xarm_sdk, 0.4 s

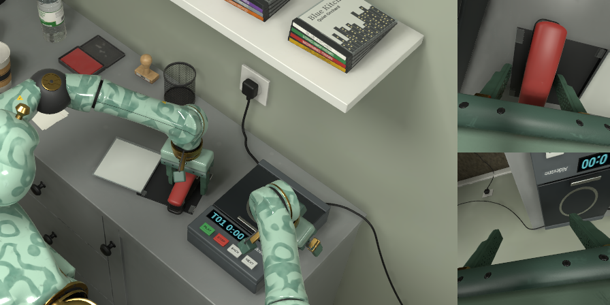R 563 -327 981, 43 0 -90, 0 100 0, 110. L 591 -14 827, 1 -3 -100, -33 94 -3, 70. Camera -191 -728 2258, 50 38 -78, 66 -75 5
right.set_servo_cartesian([562.7, -327.2, 980.6, -179.9, 25.5, -179.8])
right.set_gripper_position(846)
left.set_servo_cartesian([591.4, -14.4, 826.8, -178.2, 0.1, -160.6])
left.set_gripper_position(540)

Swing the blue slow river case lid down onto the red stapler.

right.set_servo_cartesian([562.7, -327.1, 980.6, -179.8, 25.5, -179.7])
right.set_gripper_position(850)
left.set_servo_cartesian([590.5, -12.7, 851.4, -178.0, 0.3, -160.7])
